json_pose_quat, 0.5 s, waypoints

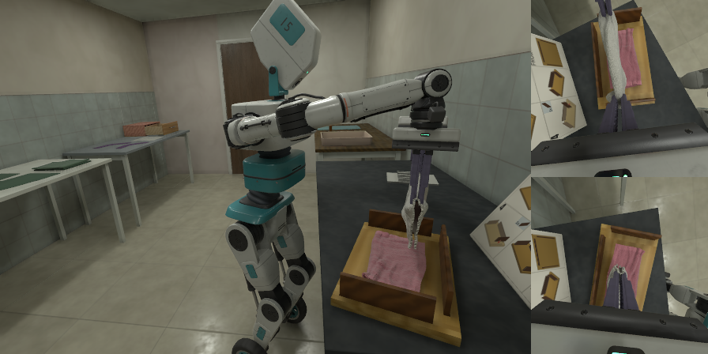R 581 -264 1055, 0 -13 -99, -100 -8 1, 4. L 562 -38 1058, 2 -34 -94, -100 -8 1, 8. Base. Camera 611 -963 1321, -52 80 -30, 85 53 -5
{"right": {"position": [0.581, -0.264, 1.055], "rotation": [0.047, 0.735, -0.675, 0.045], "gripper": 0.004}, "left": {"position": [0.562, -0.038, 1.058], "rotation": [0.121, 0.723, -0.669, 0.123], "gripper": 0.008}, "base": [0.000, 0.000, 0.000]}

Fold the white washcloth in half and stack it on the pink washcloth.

{"right": {"position": [0.611, -0.323, 1.055], "rotation": [0.085, 0.720, -0.683, 0.089], "gripper": 0.000}, "left": {"position": [0.599, -0.093, 1.056], "rotation": [0.154, 0.706, -0.671, 0.165], "gripper": 0.005}}
